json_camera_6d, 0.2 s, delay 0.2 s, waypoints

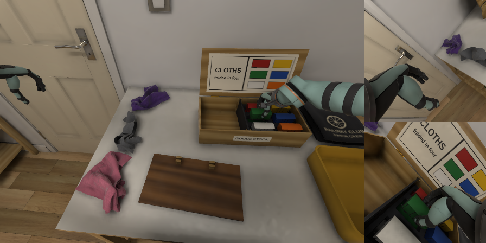R 313 -39 674, 1 66 75, 2 -75 66, 27, tips 12 19 104, 18 59 105, 3 58 106. L -461 -85 527, 1 69 73, -16 72 -68, 50, tips 13 -8 105, 18 -70 106, 4 -70 105. Base. Head 5 38. Camera 563, -1 -68 -73
{"right": {"position": [0.313, -0.039, 0.674], "rotation": [-1.000, -0.002, 0.022, 0.016, -0.749, 0.663], "gripper": 0.027, "thumb": [0.012, 0.019, 0.104], "index": [0.018, 0.059, 0.105], "middle": [0.003, 0.058, 0.106]}, "left": {"position": [-0.461, -0.085, 0.527], "rotation": [0.988, 0.105, -0.117, -0.156, 0.720, -0.677], "gripper": 0.050, "thumb": [0.013, -0.008, 0.105], "index": [0.018, -0.070, 0.106], "middle": [0.004, -0.070, 0.105]}, "base": [0.000, 0.000, 0.000], "head": [0.088, 0.664]}

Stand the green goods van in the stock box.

{"right": {"position": [0.314, -0.030, 0.679], "rotation": [-1.000, -0.001, 0.022, 0.015, -0.776, 0.631], "gripper": 0.013, "thumb": [0.013, 0.030, 0.102], "index": [0.017, 0.052, 0.104], "middle": [0.003, 0.054, 0.105]}, "left": {"position": [-0.462, -0.085, 0.527], "rotation": [0.987, 0.109, -0.120, -0.162, 0.720, -0.675], "gripper": 0.050, "thumb": [0.013, -0.008, 0.105], "index": [0.018, -0.070, 0.106], "middle": [0.004, -0.070, 0.105]}, "base": [0.000, 0.000, 0.000], "head": [0.092, 0.658]}
